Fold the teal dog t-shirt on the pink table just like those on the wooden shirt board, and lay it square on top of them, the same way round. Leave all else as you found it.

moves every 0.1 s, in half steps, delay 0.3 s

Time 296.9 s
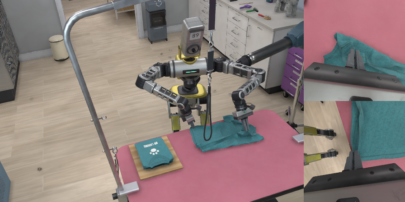C535 R543822630530595506521499402003e467748661 L621808598522586453409500459004e655763680

hold
L500500500
hold
hold
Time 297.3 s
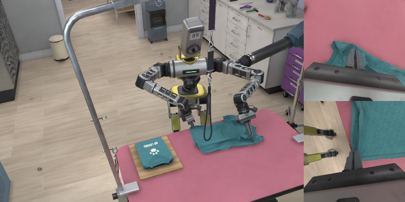C535 R543822630530595506521499402003e467748661 L624808590524583450409500458004e652763677

hold
L508488474495500498500
L514478449490500498500
L515478442489500496500
L515488447489500496500
L515496451491500495500
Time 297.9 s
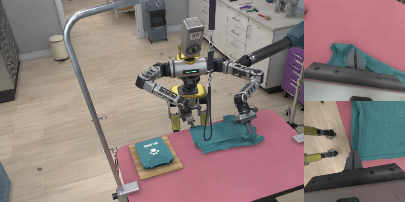C535 R543822630530595506521499402003e467748661 L625806587524582448409500458004e651763677

L512504455494500496500
L510512458495500498500
L510520460495500498500
L510528465495500498500
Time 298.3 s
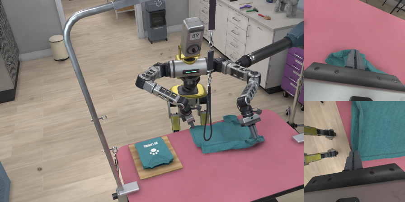C535 R543822630530595506521499402003e467748661 L628804576526578443409500458004e646763673

L508532470495500498500
L505520482
L502508495
hold
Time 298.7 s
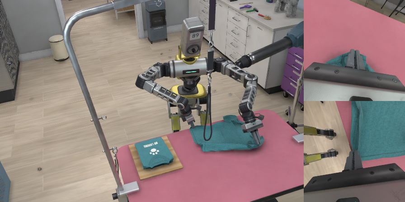C535 R543822630530595506521499402003e467748661 L630809568527575440409500458004e640766669

hold
hold
hold
hold
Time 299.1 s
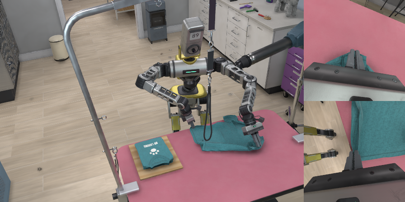C535 R543822630530595506522499402003e467748661 L630811566528575439409500458004e638767668

R501502493
R504502485
R504502485
R504500489500500500509
R503500497
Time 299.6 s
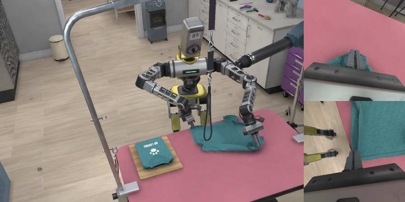C535 R543822629530595506521499402003e468748661 L630811566528575439409500458004e638767668

R501500502500500500519
R498500505
R497498503500502500503
R500482500499510498500
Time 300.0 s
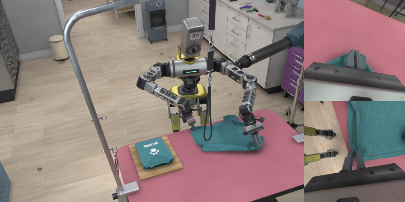C535 R544822627530595506522500402012e469749660 L630811566528575439409500458004e638767668

R502466495498520496503
R504454489500524496500
R505454487500526496500
R508466479499530494500
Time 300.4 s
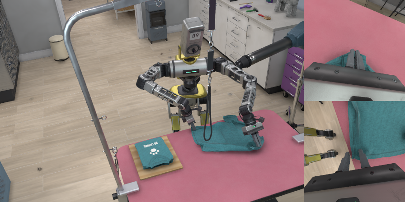C535 R544821628531595505519500402027e468748661 L630811566528575439409500458004e638767668

R510480474498536492503
R511490462498538492500
R516492453497538493500e521486497
R519492441497538493500e530488493
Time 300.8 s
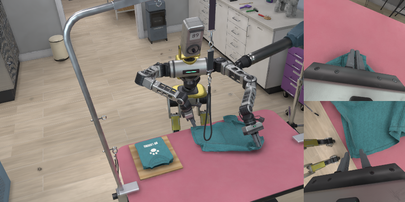C535 R545812624535594498499499400030e467743663 L630811566528575439409500458004e638767668

R522494433498540492503
R524496423498540492500
R526496418498538492500
R529496410497538493500
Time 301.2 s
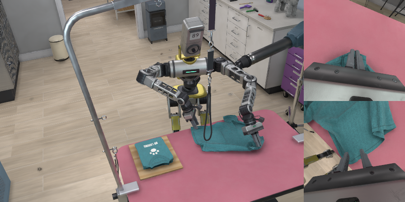C535 R548810615538591486471498404033e470741662 L630811566528575439409500458004e638767668

R529498410498536495500
R519500441498524496500
R508500479
hold
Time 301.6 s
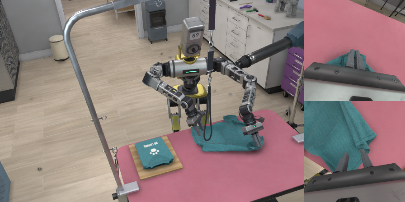C535 R554809597538589475445500417036e481743659 L630811566528575439409500458004e638767668

hold
hold
hold
R508520498500494500500
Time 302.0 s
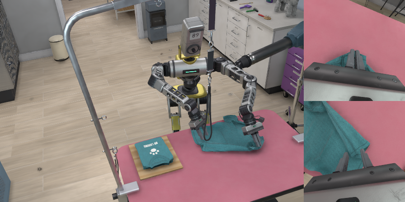C535 R556809590536588470436500423036e488746657 L630811566528575439409500458004e638767668

R515540500500486500503
R520548500500484500500
R518540501500484500500
R513530500500484500500
R507520501500486500500
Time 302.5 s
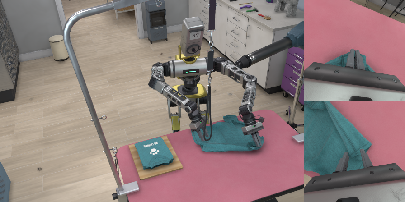C535 R558813590537588472440500420036e489749656 L630811566528575439409500458004e638767668

R504510500499492498500
hold
hold
R500500500500500500490
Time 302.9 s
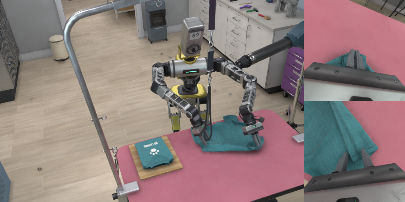C535 R561820590540588476449500414039e491756655 L630811566528575439409500458004e638767668

hold
hold
hold
R500500500500500500490
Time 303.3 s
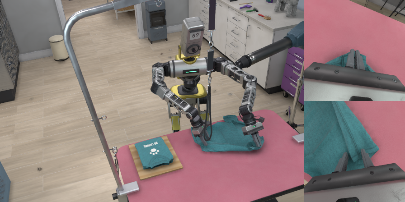C535 R561820590541588477450500413030e491756655 L630811566528575439409500458004e638767668

hold
hold
hold
R499500498500500500490
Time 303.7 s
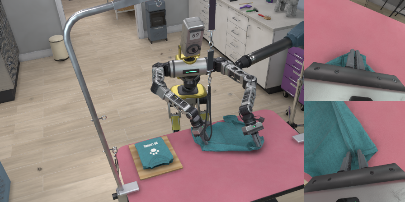C535 R561820590541588477450500413019e491756655 L630811566528575439409500458004e638767668

hold
R500500500
hold
R500500500500500500495
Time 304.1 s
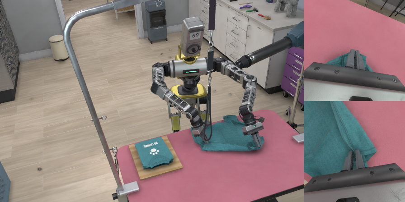C535 R561820589541588477450500413009e491756655 L630811566528575439409500458004e638767668

R500500500500500500495
hold
hold
hold
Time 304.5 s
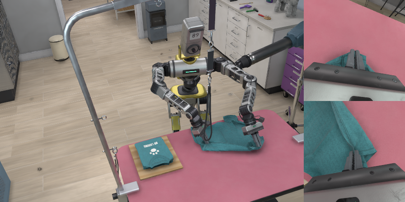C535 R561820589541588477450500413003e491756655 L630811566528575439409500458004e638767668

R500500500500500500490
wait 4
R500500500
R498492496
R498482490
R496466482
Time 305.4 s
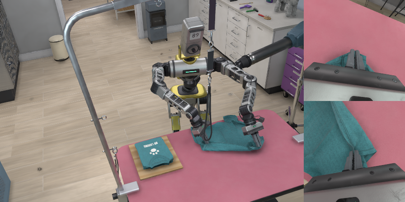C535 R561820589541588477450500413003e491756655 L630811566528575439409500458004e638767668

R495456480
R496468486
R498488495
hold
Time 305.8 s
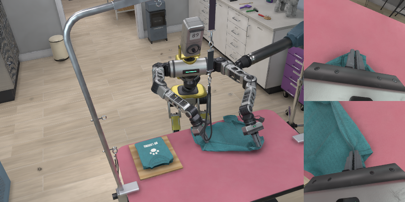C535 R560815587541588477450500413003e492756655 L630811566528575439409500458004e638767668

hold
hold
hold
hold
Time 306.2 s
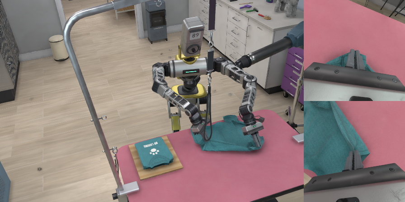C535 R560812586541588477450500413003e493755655 L630811566528575439409500458004e638767668

R495494480489504501500
R488488459480510500500
R487486451476512500500
R488492450475512498500
R491494451475512498500
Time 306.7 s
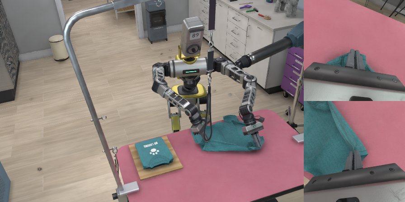C535 R559811583541587472449496414003e493754655 L630811566528575439409500458004e638767668

R490498454476512500500
R493502455478510499500
R494508454479510498500
R494518454479510498500
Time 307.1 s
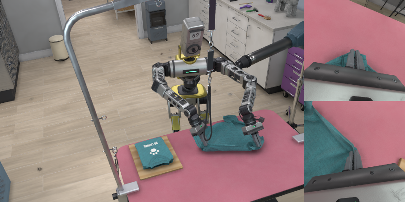C535 R556810573538580453441482421003e493754655 L630811566528575439409500458004e638767668

R495524456479510498500
R495530456479510498500
R497532460480510500500
R499522474487506501500
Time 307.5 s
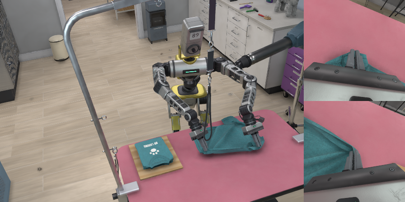C535 R555812563535571439436471429003e496757655 L630811566528575439409500458004e638767668

hold
hold
L500500500499500498500
hold
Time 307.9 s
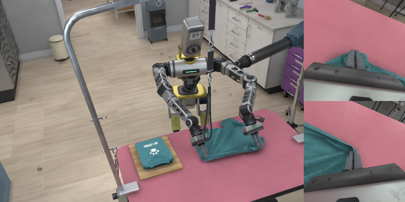C535 R555818556532564430432464436003e501763655 L630811566527575439409500458004e638767668

hold
hold
hold
hold
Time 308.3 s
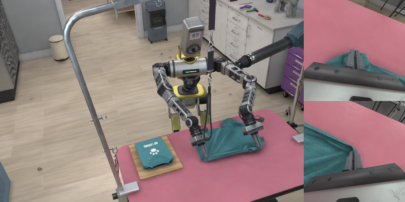C535 R555817556532564430432464436003e502764655 L630811566528574439409500458004e638767668

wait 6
R497496512503502501500 L496500515503500503500
R492492526508500503500 L490500531508500503500
R491488533511500504500e471468500 L489498538508500503500
R493492534511500504500 L489500538509500505500
R494494531511500504500 L489504538509500505500
R493496532511500504500 L489502538511500504500
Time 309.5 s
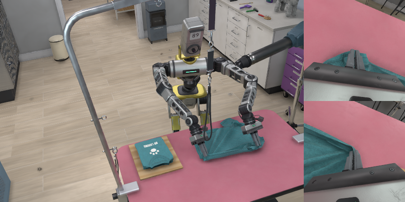C535 R554816559531566432433465435003e499760655 L629811569527576441409500458004e640767669

R493498532511500504500 L488502536511500504500
R493500532509500505500 L486502537509500505500
R493500532511500504500 L489504538509500505500
R493502532511500504500 L488506536511500504500
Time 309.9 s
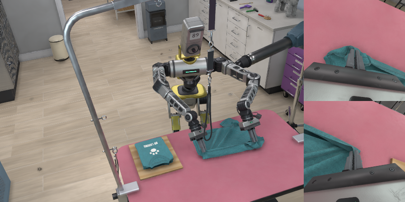C535 R553815566529572437433468432003e494754655 L627811577525580446409500458004e645766672

R494504531511500504500 L488510536511500506500
R495508533511500504500 L488514536511500506500
R495508533511500504500 L489518538511500506500
R493510532511500504500 L488520536511500504500
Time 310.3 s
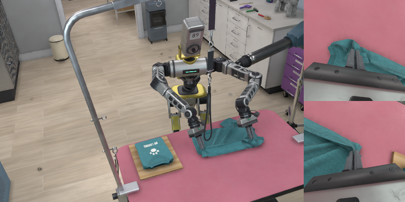C535 R551815573527577443434471430003e491750656 L624812585522585452409500458004e649765674

R494512531509500505500e494494501 L488522536511500504500e510498508
R496512530509500505500e495490504 L489520534511500504500
R498508521 L492512521
hold
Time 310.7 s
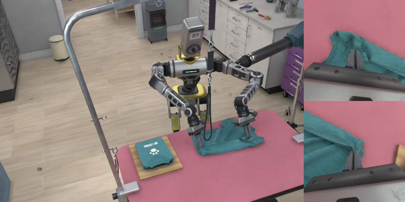C535 R550817580525582449435475428003e489747657 L622815593519589458409500458004e651766676

R498502501502500499500 L500502500503500501500
hold
L500500500
hold
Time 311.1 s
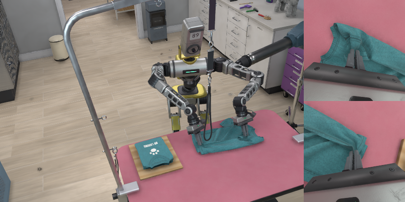C535 R549818584523585452436476427003e488746657 L620818598517591462409500458004e652766677

R501504502 L498502505
R502508504e497508497 L499504512
R502510505e494512496 L500504513
R501508506500500500511e492512497 L501502511500500500510
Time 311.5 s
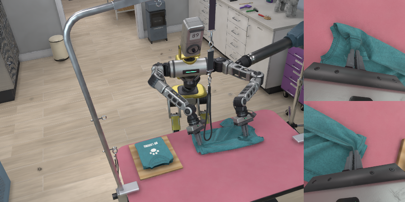C535 R549818584523585453436477427003e488746657 L620818598517592464409500458004e652766677

L500502509
R500502504500500500515 L499500507500500500515
R500498504 L499498507
R498496505500498500500 L499498507
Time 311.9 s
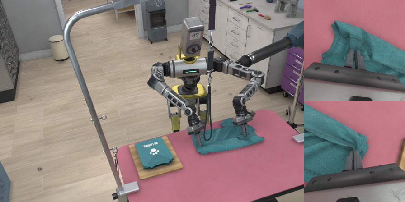C535 R550820585523585452436477427013e487748657 L620819600517591463409500458014e654766678

R496482506504490500500 L501490511
R495466509507482501500 L500478515500500500503
R492456512510478502500 L498464521
R492458517510478502503 L498456521
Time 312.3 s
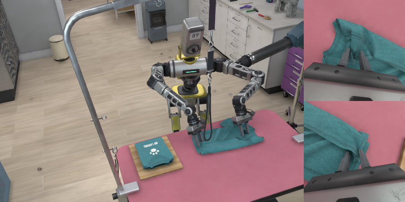C535 R549820586524585453436477427028e486747657 L620819602517591463409500458029e654766679

R491474519510476502500 L499460516
R495490522511474504500 L499470512
R494500525512474503500 L499484507
R495500527512474503500
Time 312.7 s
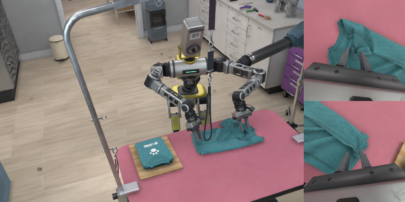C535 R548812588529588462448481417031e481747658 L620812606517591463409500458032e657764681

R494500531512474501500
R495500533512474501500
R495500537512474503500
R494500540511474504500
